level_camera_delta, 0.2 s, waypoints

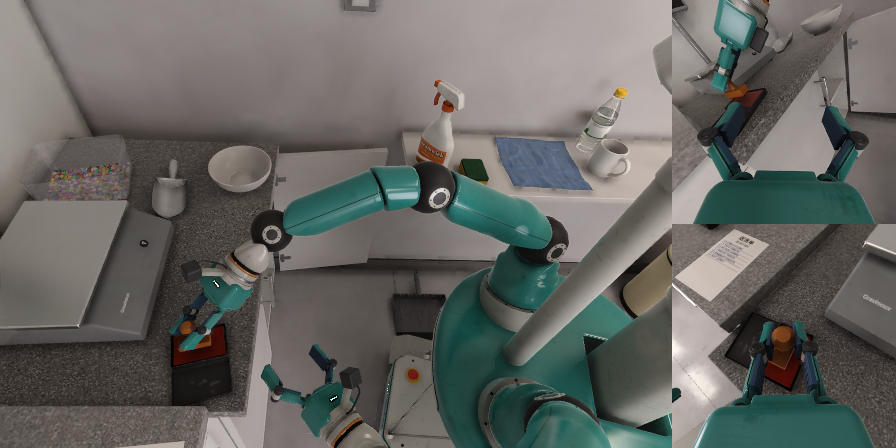R -224 649 298, -61 56 -56, -67 1 74, 23. L -46 686 275, -63 7 78, 72 44 54, 96. Camera 1048, 4 76 65, 100 -5 0

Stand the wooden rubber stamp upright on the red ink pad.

R500506501500500500477 L500500500
